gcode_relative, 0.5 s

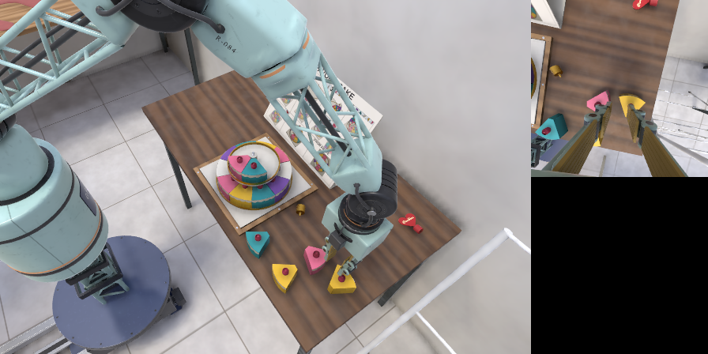R 625 -601 115, -1 2 -100, 6 -100 -2, 38. Base. Camera 265 -797 971, 33 49 -80, 83 -56 0

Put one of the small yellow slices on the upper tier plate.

G91 G1 X0.9 Y-24.8 Z-6.5 A0.0 B-0.1 C-3.7 S37.8
